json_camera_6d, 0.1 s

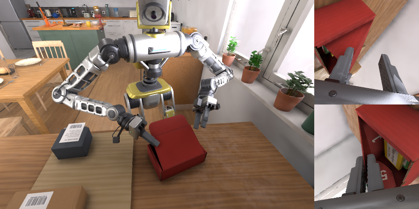R -6 155 558, 80 58 -16, -18 49 85, 5. L 182 90 605, -30 88 -36, 31 -27 -91, 42. Base. Camera 564, 1 -81 -59
{"right": {"position": [-0.006, 0.155, 0.558], "rotation": [-0.578, 0.648, -0.495, -0.182, 0.489, 0.853], "gripper": 0.005}, "left": {"position": [0.182, 0.090, 0.605], "rotation": [0.901, 0.389, 0.193, 0.310, -0.265, -0.913], "gripper": 0.042}, "base": [0.000, 0.000, 0.000]}

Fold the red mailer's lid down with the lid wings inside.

{"right": {"position": [-0.006, 0.154, 0.558], "rotation": [-0.577, 0.651, -0.493, -0.177, 0.490, 0.854], "gripper": 0.006}, "left": {"position": [0.189, 0.084, 0.588], "rotation": [0.850, 0.442, 0.288, 0.371, -0.113, -0.922], "gripper": 0.046}, "base": [0.000, 0.000, 0.000]}
